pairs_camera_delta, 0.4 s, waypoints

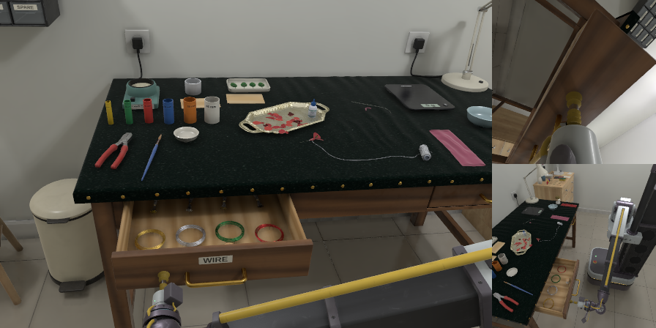R -171 233 874, -14 -53 84, -67 -57 -47, 0. Camera 695, 4 -85 -53

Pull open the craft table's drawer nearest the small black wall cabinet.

position x=+1 y=+4 z=-11 rotation rx=-2.4 ry=+0.0 rz=+0.8 grip=+40
